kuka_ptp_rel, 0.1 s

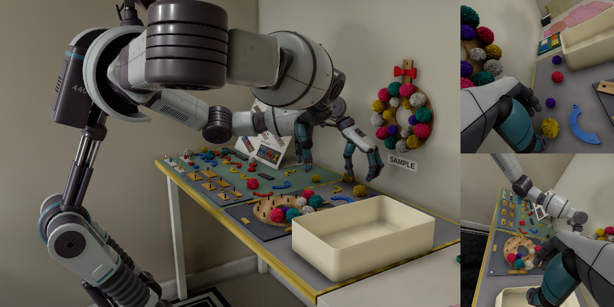R joints 65 104 -52 132 116 -45 -41, 440 -380 260, 0 0 -100, 50 86 0, 49, tips 21 23 153, 33 93 154, 9 93 154. L joints 77 3 -48 64 56 -69 -28, 831 -172 83, 0 1 -100, -39 92 1, 50, tips 21 -23 153, 33 -94 155, 9 -93 155. Torso joints 480. Base. Camera -213 -1273 620, 42 86 -29, 89 -45 -5

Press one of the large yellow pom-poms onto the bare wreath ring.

R: PTP_REL {A1 -0.01, A2 -0.01, A3 0.03, A4 0.03, A5 -0.05, A6 -0.01, A7 0.07}
R: GRIP(49.2)
L: PTP_REL {A1 -0.65, A2 -0.30, A3 -0.17, A4 -0.98, A5 -0.22, A6 1.09, A7 -0.75}
L: GRIP(40.4)
L: SET_thumb({thumb_x 0.0, thumb_y -2.0, thumb_z 0.0})
L: SET_index({index_x 0.0, index_y 2.1, index_z 0.0})
L: SET_middle({middle_x 0.0, middle_y 2.1, middle_z 0.0})
